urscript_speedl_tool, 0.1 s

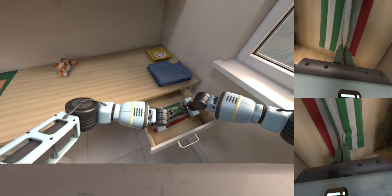R 256 603 360, -11 95 28, -34 -30 89, 3. L 62 603 270, -1 95 30, 34 29 -89, 7. Base. Head 0 52. Camera 1304, 0 78 62, 100 0 0

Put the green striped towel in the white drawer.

speedl(in_tool([0.001, -0.033, 0.015, 0.17, 0.04, -0.07]), a=5) # right
rq_move(255) # right
speedl(in_tool([-0.004, 0.028, 0.021, -0.19, 0.03, 0.00]), a=5) # left
rq_move(240) # left
set_base([0.000, 0.000, 0.00])
set_head([0.00, 0.00])
